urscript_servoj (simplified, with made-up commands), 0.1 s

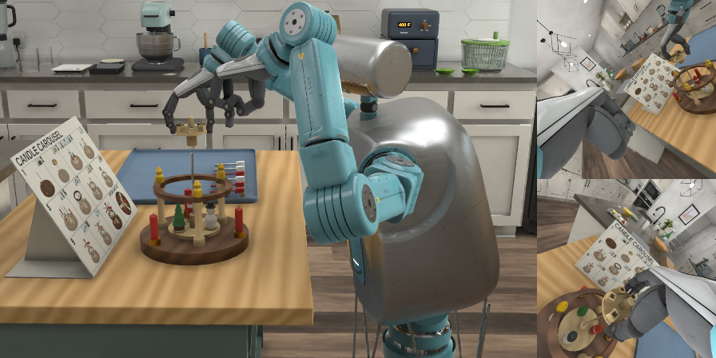R joints 134 22 -77 97 82 -100 74, 539 -56 284, 0 0 -100, 100 0 0, 65, tips 15 6 124, 24 86 125, 6 86 125. L joints 119 68 -31 111 102 -105 25, 420 316 381, 23 -11 -97, -87 42 -26, 0, tips 21 -44 80, 17 -47 124, 6 -43 74. Torso joints 146. Base. Camera 327 1444 626, 2 -96 -30, -100 -2 0
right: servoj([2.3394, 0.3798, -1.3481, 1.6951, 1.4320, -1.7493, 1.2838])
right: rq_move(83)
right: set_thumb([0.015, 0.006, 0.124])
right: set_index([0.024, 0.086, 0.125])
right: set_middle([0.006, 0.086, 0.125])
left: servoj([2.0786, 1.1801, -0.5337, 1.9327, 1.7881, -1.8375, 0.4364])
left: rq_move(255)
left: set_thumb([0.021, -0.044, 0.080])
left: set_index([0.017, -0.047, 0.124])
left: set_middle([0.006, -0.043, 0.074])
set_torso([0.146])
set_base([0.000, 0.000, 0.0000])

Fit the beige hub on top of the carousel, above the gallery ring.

right: servoj([2.3496, 0.3873, -1.3691, 1.7077, 1.4410, -1.7303, 1.2945])
right: rq_move(122)
right: set_thumb([0.016, 0.021, 0.124])
right: set_index([0.023, 0.078, 0.125])
right: set_middle([0.006, 0.080, 0.124])
left: servoj([2.0840, 1.1778, -0.5330, 1.9296, 1.7886, -1.8414, 0.4372])
left: set_thumb([0.022, -0.045, 0.081])
left: set_index([0.017, -0.048, 0.125])
left: set_middle([0.007, -0.043, 0.075])
set_torso([0.145])
set_base([0.000, 0.000, 0.0001])
